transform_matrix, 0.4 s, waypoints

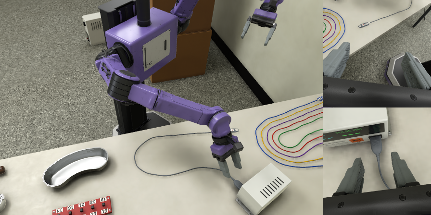R 705 -250 875, 55 -13 -82, -24 -97 0, 50. L 495 241 1111, 10 -75 -65, -99 -15 2, 94. Base. Camera 782 -755 1672, -44 53 -73, 77 64 0
right matrix: 0.800 -0.239 0.551 0.705 -0.199 -0.971 -0.132 -0.250 0.566 -0.004 -0.824 0.875; gripper: 0.050
left matrix: 0.118 -0.988 0.100 0.495 -0.643 -0.153 -0.751 0.241 0.757 0.025 -0.653 1.111; gripper: 0.094
base: 0.000 0.000 0.000

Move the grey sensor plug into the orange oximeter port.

right matrix: 0.794 -0.255 0.552 0.708 -0.210 -0.967 -0.145 -0.250 0.571 -0.001 -0.821 0.873
left matrix: 0.118 -0.988 0.099 0.494 -0.642 -0.152 -0.751 0.239 0.757 0.025 -0.652 1.111
base: 0.000 0.000 0.001
